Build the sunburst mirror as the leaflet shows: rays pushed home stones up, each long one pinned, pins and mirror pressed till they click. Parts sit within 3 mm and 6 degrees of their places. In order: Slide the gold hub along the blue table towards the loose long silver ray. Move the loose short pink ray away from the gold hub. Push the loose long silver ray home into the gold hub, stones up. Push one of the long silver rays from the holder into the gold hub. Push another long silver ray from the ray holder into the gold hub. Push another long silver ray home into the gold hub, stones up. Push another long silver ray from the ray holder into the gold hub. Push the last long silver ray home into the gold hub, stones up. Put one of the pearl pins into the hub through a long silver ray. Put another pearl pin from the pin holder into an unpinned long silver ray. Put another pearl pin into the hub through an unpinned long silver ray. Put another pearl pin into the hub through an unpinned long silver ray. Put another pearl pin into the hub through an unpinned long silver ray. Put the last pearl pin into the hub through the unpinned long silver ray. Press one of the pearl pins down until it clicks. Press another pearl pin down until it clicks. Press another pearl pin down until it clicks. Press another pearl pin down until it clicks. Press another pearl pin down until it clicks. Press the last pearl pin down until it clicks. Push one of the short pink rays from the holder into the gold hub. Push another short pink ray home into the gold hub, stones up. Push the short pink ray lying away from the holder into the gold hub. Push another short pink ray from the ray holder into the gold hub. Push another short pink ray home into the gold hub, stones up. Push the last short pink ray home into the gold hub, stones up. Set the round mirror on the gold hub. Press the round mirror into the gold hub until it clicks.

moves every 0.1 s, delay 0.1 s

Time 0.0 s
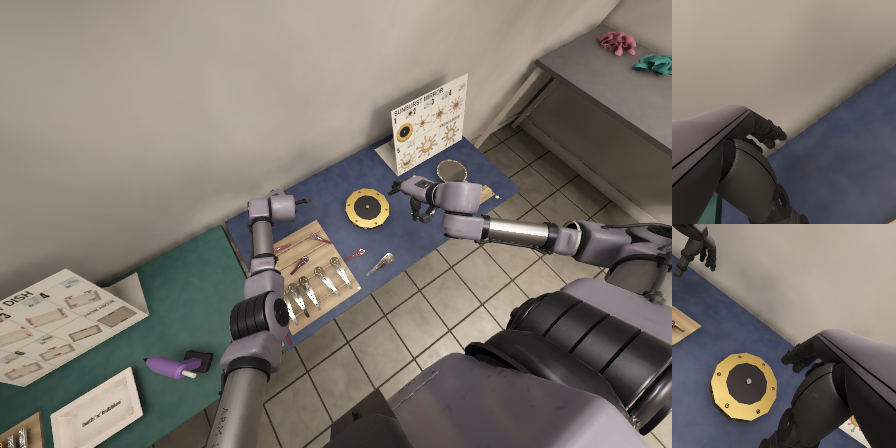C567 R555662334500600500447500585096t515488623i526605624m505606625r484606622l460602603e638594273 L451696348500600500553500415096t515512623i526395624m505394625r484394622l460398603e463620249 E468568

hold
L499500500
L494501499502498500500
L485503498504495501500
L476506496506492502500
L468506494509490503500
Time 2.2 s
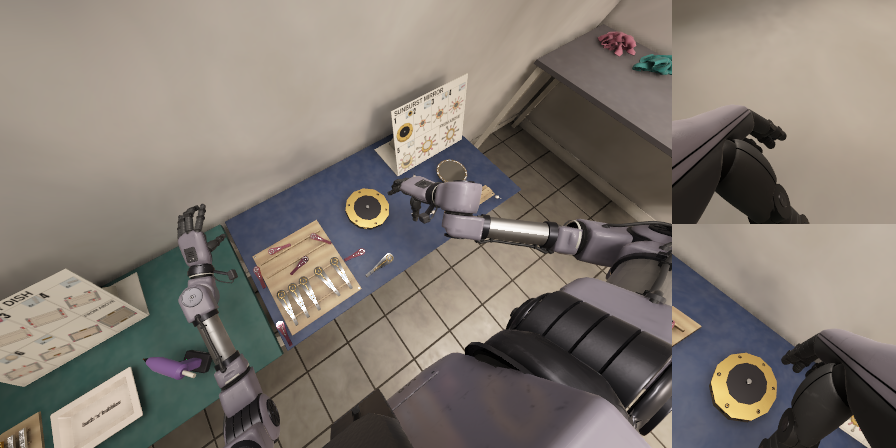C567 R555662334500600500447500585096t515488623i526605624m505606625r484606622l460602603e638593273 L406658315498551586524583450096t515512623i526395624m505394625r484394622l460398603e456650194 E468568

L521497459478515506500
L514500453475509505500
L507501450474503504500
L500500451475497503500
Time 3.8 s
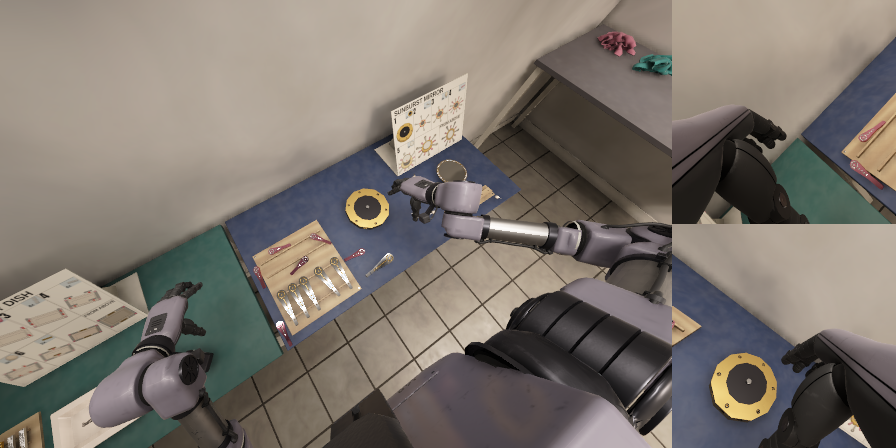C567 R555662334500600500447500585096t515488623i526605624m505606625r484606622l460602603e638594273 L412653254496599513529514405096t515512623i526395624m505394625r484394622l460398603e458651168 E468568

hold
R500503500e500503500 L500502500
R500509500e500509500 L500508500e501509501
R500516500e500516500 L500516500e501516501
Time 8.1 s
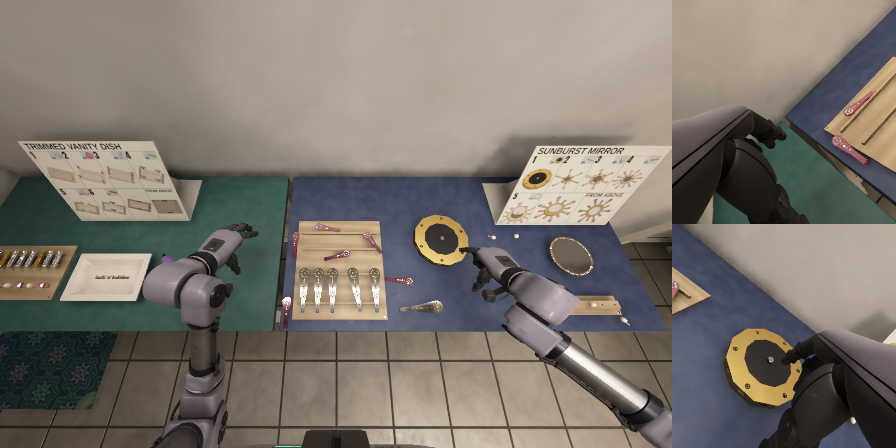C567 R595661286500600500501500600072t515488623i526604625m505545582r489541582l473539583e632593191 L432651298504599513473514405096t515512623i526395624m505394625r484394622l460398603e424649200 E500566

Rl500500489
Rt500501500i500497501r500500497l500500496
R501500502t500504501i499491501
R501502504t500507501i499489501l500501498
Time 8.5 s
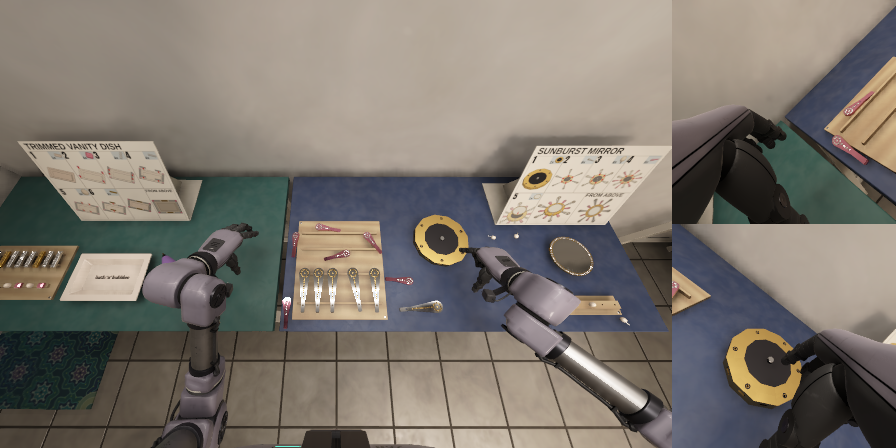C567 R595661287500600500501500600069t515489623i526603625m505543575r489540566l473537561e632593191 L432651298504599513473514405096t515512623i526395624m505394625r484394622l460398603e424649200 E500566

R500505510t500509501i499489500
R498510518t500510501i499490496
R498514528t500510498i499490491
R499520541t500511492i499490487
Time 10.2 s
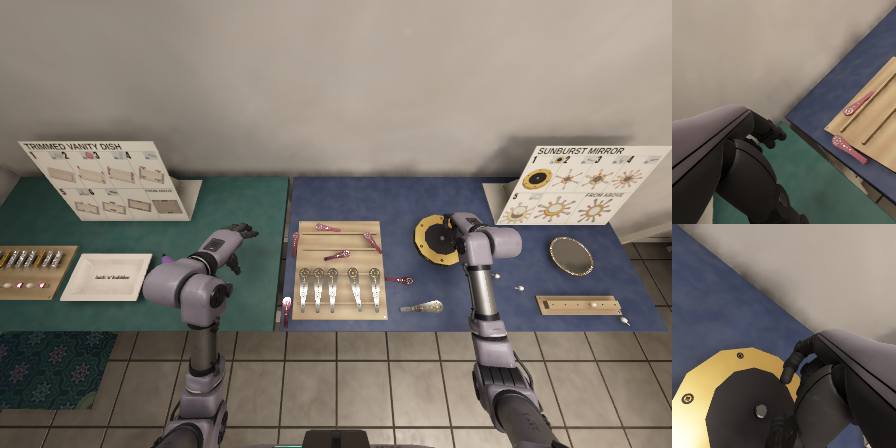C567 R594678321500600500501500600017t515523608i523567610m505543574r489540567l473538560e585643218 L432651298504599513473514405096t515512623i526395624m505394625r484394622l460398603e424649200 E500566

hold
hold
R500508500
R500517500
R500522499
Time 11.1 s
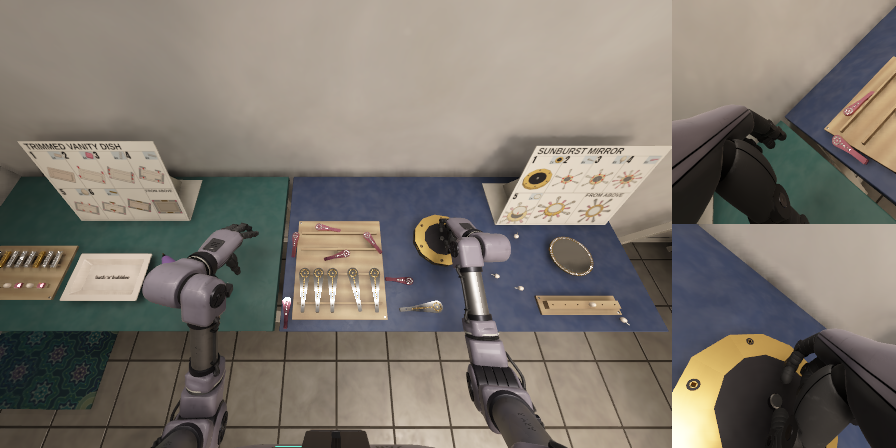C567 R594688321500600500501500600016t516525608i523568610m505543574r489540567l473538560e582645217 L432651298504599513473514405096t515512623i526395624m505394625r484394622l460398603e424649200 E500566

R499502500
hold
R500500500499500500500
hold
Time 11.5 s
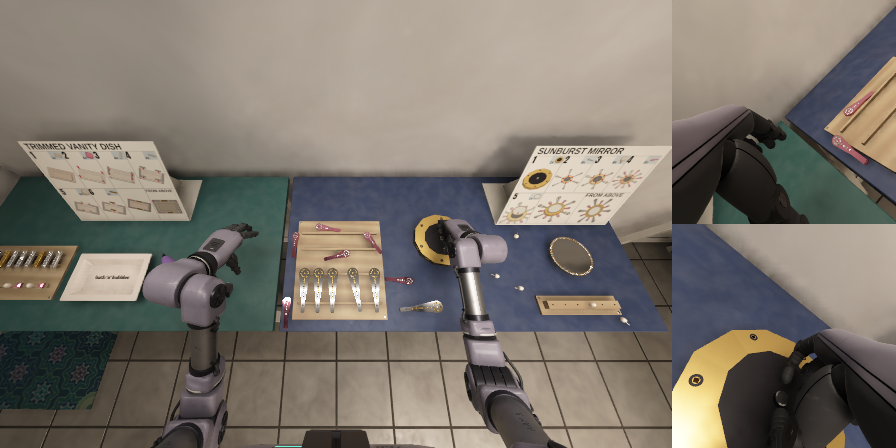C567 R594690321500600500501500600016t516525608i523568610m505543574r489540567l473538560e581645217 L432651298504599513473514405096t515512623i526395624m505394625r484394622l460398603e424649200 E500566

hold
Rt500501500i500498500
Rt500504500i500495500
R500500500t500504500i500495500
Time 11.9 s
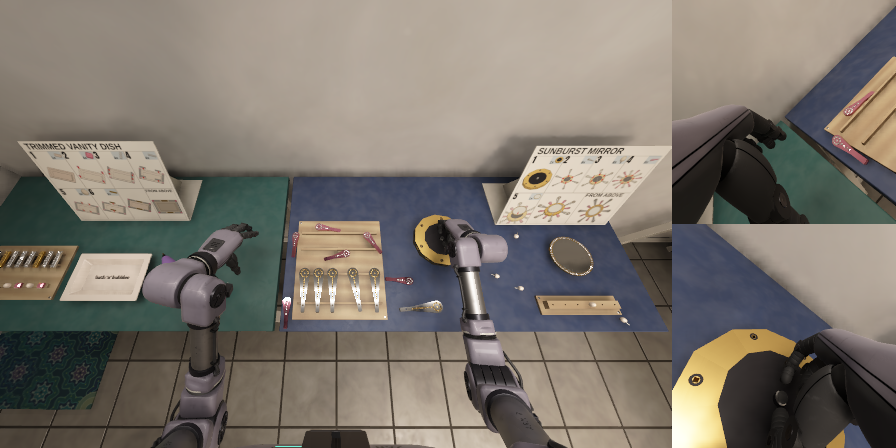C567 R594690321500600499501501600015t516525608i523567610m505543574r489540567l473538560e581645217 L432651298504599513473514405096t515512623i526395624m505394625r484394622l460398603e424649200 E500566

Rt500504500i500495500
Ri500495500
Rt500502500i500495500
Rt500502500i500495500
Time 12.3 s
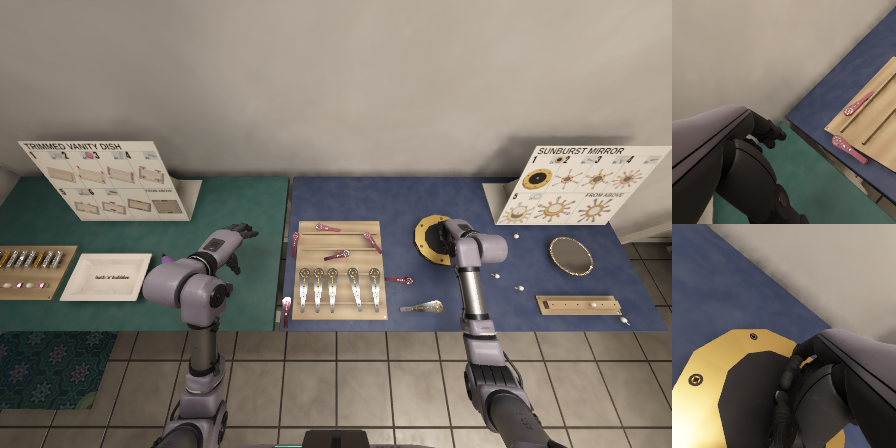C567 R594690321500600499501501600007t516530608i522560610m505543574r489540567l473538560e581645217 L432651298504599513473514405096t515512623i526395624m505394625r484394622l460398603e424649200 E500566

Rt500503500i500495500
Rt500504500i500500499
Rt500503499i500496498r500500499l500500499
Rt501504498i500495497m500500499r500500498l500500498
Rm500500498r500500497
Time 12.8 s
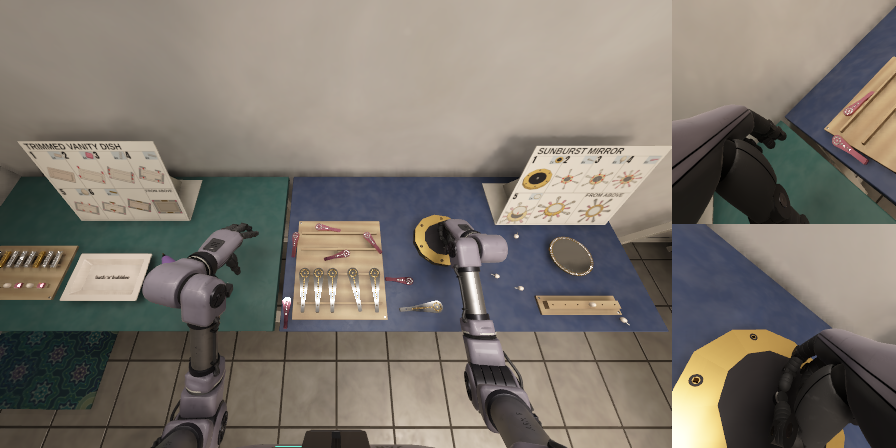C567 R594690321500600499501501600003t515532609i522557610m505543574r489540566l473538560e581645217 L432651298504599513473514405096t515512623i526395624m505394625r484394622l460398603e424649200 E500566

Ri500495498m500500497l500500498
hold
Rr500500499
R500501499
R500501495
R501501491
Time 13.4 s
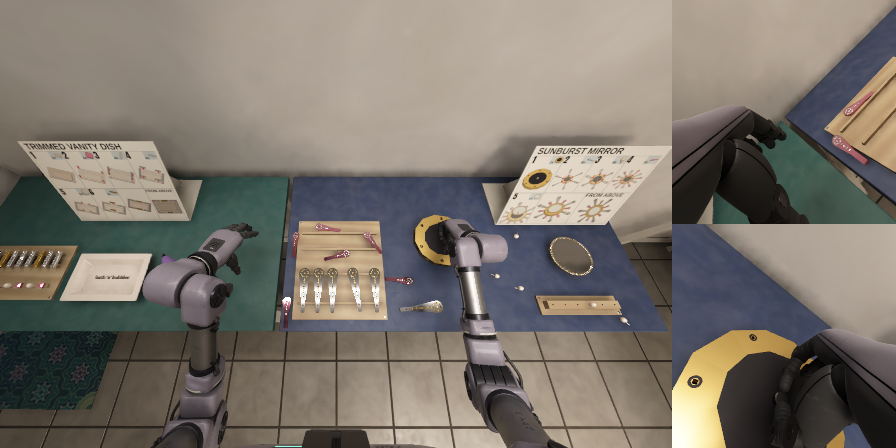C567 R594690321500600499501501600003t516532608i522556610m505543571r489540563l473538557e581645217 L432651298504599513473514405096t515512623i526395624m505394625r484394622l460398603e424649200 E500566

R502501487
R502502484t500503499i499492496m500500499r500501499l500501499
R502503482t500502499
R503503481t500502499i499489494m500500499
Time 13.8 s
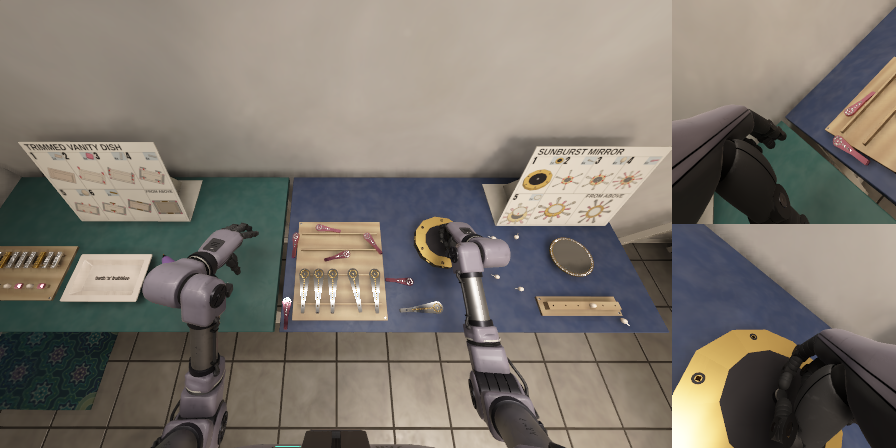C567 R595689318500600500501500600002t516535607i522561612m505543570r489540563l473538557e583645213 L432651298504599513473514405096t515512623i526395624m505394625r484394622l460398603e424649200 E500566

R503503483t500502499i499489494m500500499r500500499l500500499
Rt500502499i499489494
R501503494t500502499i499489494m500500499r500500499l500500499
Rt500502499i499489494r500500499l500500499
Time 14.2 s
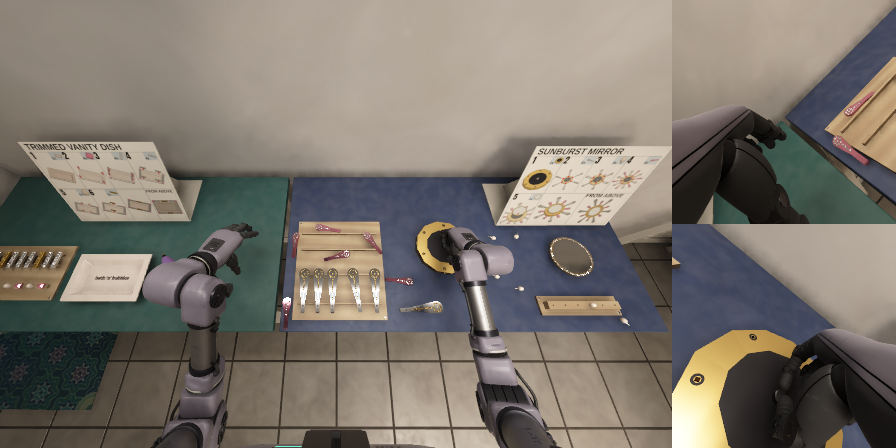C567 R595689313500600500501500600000t516537606i522559611m505543569r489541561l473538556e585644208 L432651298504599513473514405096t515512623i526395624m505394625r484394622l460398603e424649200 E500566

R500500499500500500500t500503499i499488494m500500499
Rt500504499r500500499
Rt500504499i499489494m500500499l500500499
Rt500504500i499492496m500501499
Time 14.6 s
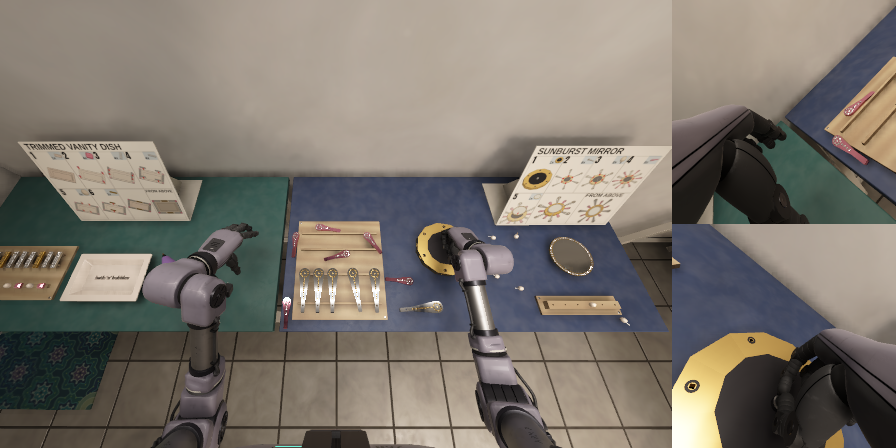C567 R595689314500600500501500600000t516540605i521552608m505543568r488541560l473538555e585644209 L432651298504599513473514405096t515512623i526395624m505394625r484394622l460398603e424649200 E500566

Rt501505499i499493497
Rm500500499
Rt500499500i500502499m500499502r500500501l500500502
Rt500489503i501513501m500499505r500499504l500499504
Rt500485503i502519502m500500506r500499506l500499505
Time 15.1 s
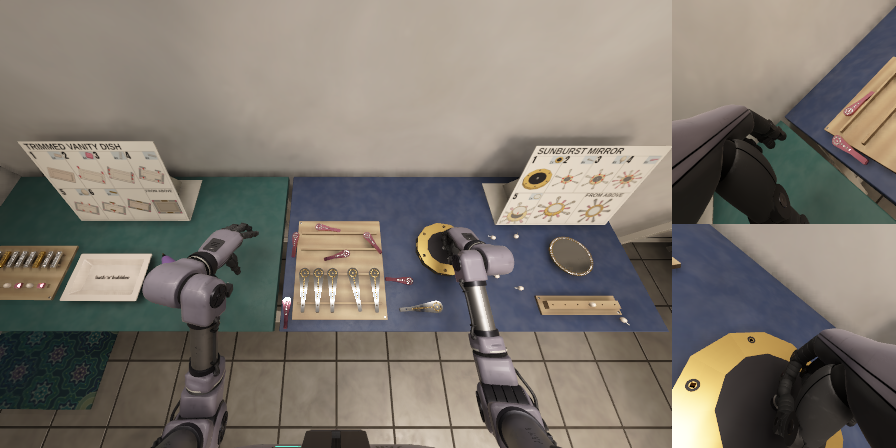C567 R595689313500600500501500600000t516540606i521549608m505544567r488541560l473538554e585644208 L432651298504599513473514405096t515512623i526395624m505394625r484394622l460398603e424649200 E500566

Rt499485503m500500505
Rt500488502
Rt500494501m500500501
Rt500501500
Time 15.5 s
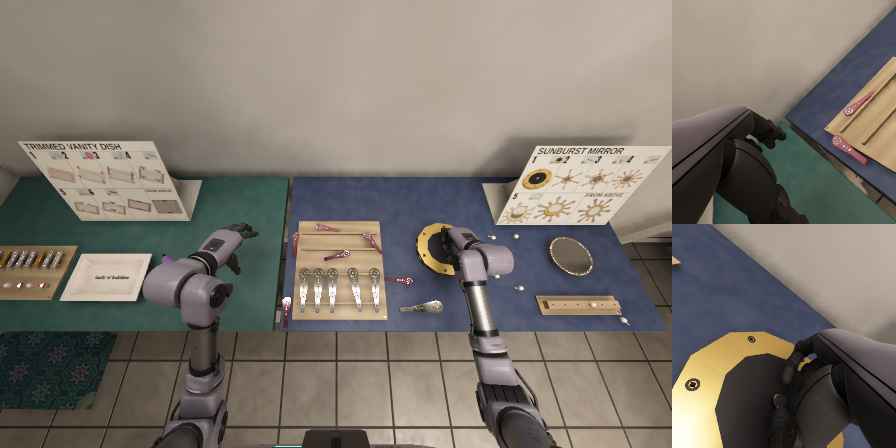C567 R595689313500600500501500600016t515524609i523568610m505543574r489540566l473537559e585644208 L432651298504599513473514405096t515512623i526395624m505394625r484394622l460398603e424649200 E500566

R500498500i500499500
R500493500
R500487500
R500479500
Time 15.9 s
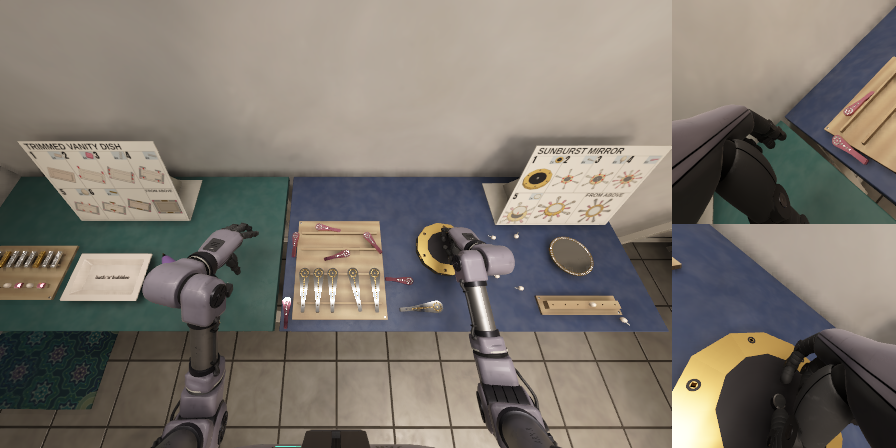C567 R595688313500600500501500600016t515525609i523567610m505543574r489540566l473537559e585644208 L432651298504599513473514405096t515512623i526395624m505394625r484394622l460398603e424649200 E500566

R500475500
R500480500
R500487501
R500494500
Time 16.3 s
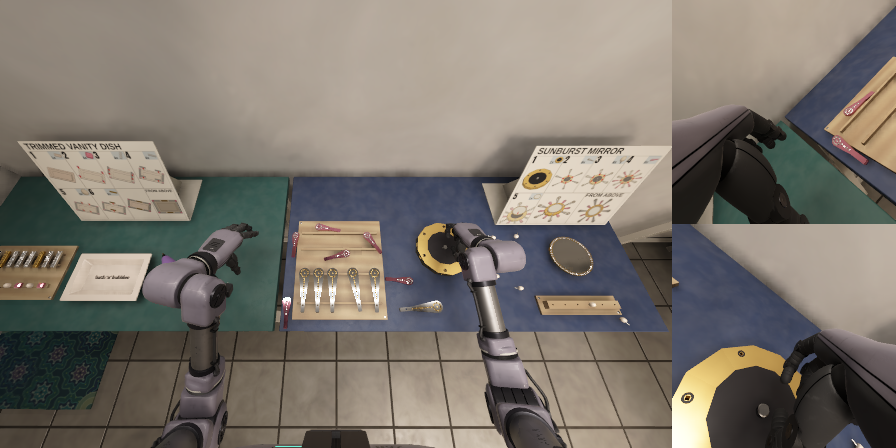C567 R595679313500600500501500600015t515525609i523567610m505543574r489540566l473537559e589642208 L432651298504599513473514405096t515512623i526395624m505394625r484394622l460398603e424649200 E500566

R500498500
hold
hold
R498502506500494500500t500501500i500497500
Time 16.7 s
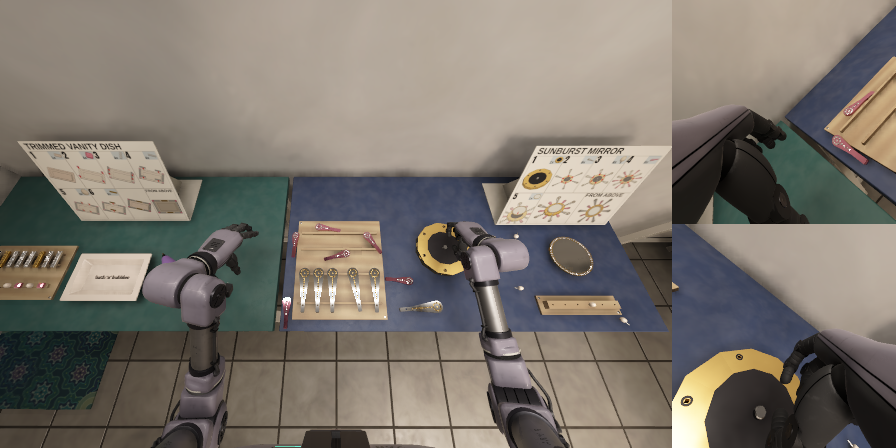C567 R595677313500600500501500600015t515525609i523567610m505543574r489540566l473537559e590642209 L432651298504599513473514405096t515512623i526395624m505394625r484394622l460398603e424649200 E500566

R494503513500487500500t500499499i500499499
R490504523500479500500t501504498i500495498m500500499r500500499l500500499
R486507530500471500500t500501500i500499500m500501500r500500501l500500501
R485508534500467500500r500500501l500500501
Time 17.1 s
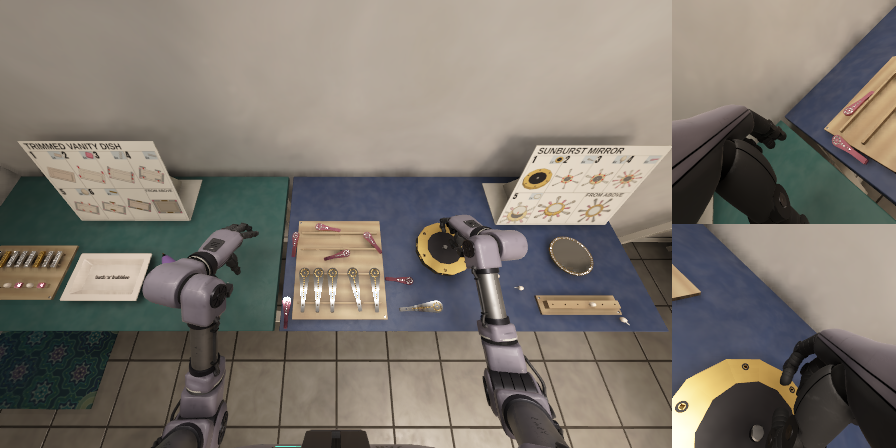C567 R592679320500600500477500597012t516527608i522564609m505543574r489540566l473537559e589642215 L432651298504599513474514405096t515512623i526395624m505394625r484394622l460398603e424649200 E500566

R484507534500467500500t501506499i500494498m500500499r500500499l500500499
R485506534500467500500t500501500i500501500m500499500r500500499l500500499
R485506533501468500500l500501500
R488504525501475500500m500500501r500500501l500500501
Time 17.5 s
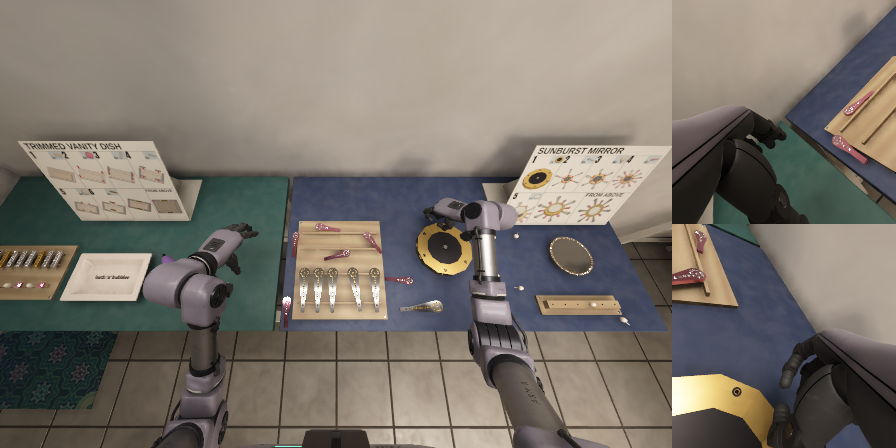C567 R585683335500600500433500574008t516530608i522562608m505543574r489540565l473537559e584637238 L432651298504599513474514405096t515512623i526395624m505394625r484394622l460398603e424649200 E500566

R492504515500484500500
R497503506500492500500
hold
hold
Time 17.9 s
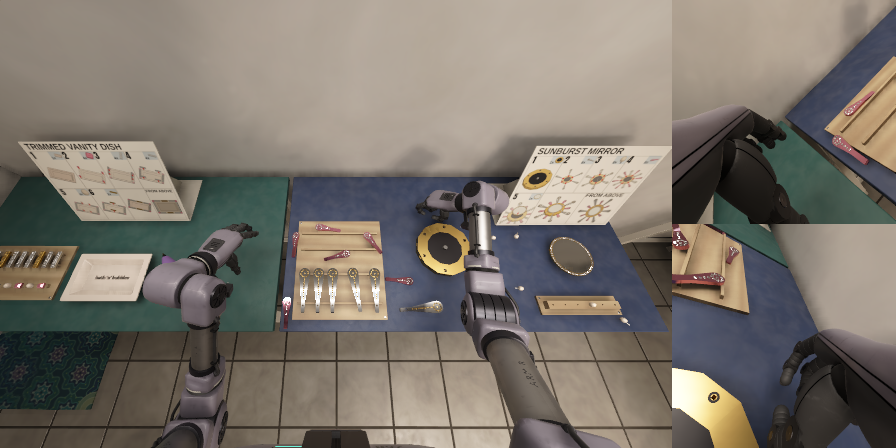C567 R582684341500600500419500558011t516528608i523565609m505543574r489540566l473538560e580630253 L432651298504599513473514405096t515512623i526395624m505394625r484394622l460398603e424649200 E500566

R500500500
hold
B497494504
B492483512
B487470520
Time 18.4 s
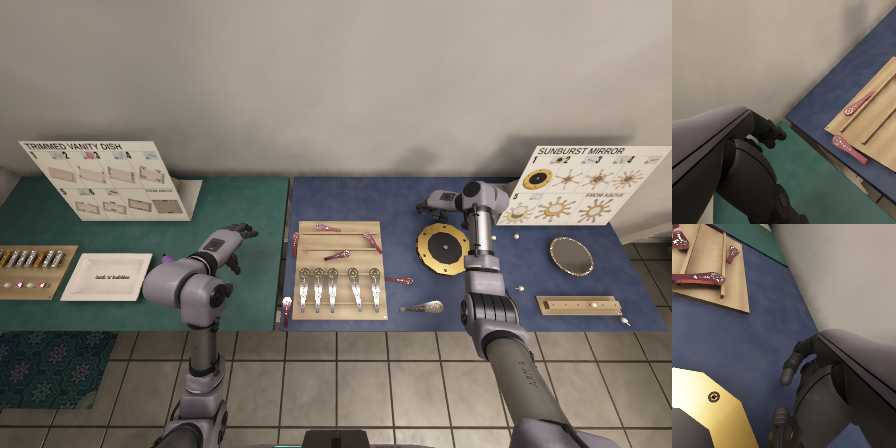C567 R582684341500600500419499558011t516528608i523565609m505543574r489540566l473538560e580630253 L432651297504599513474514404096t515512623i526395624m505394625r484394622l460398603e425649200 E500566

B483460527
B479452532
B477446536
B476443538
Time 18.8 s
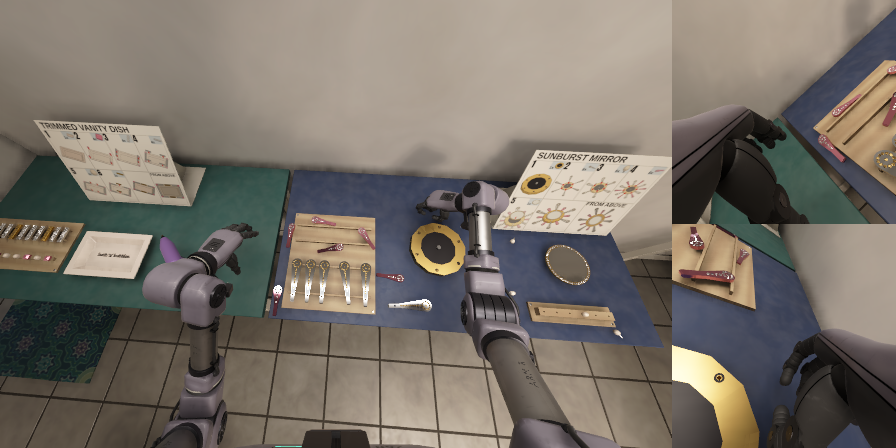C566 R586688342500600500418500557011t516528608i523565609m505543574r489540566l473538560e584634254 L436655296504599513475514404096t515512623i526395624m505394625r484394622l460398603e430653198 E500566

B476444537
B477448535
B480454532
B484462526
